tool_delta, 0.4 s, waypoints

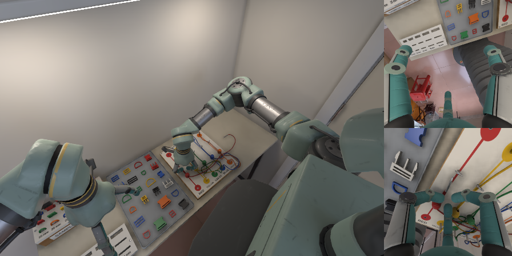R -39 738 433, 0 100 0, 73 0 68, 16, tips 0 -16 132, 14 8 133, -13 8 133. L -207 467 135, 0 100 0, 62 0 78, 142, tips 0 82 147, 71 -41 147, -71 -41 147. Base. Camera 1537, 0 73 69, 100 1 0

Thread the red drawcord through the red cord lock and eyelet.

R511496526500500498501t500500500i501500500m500500500 L500500500500500500500 B500500500
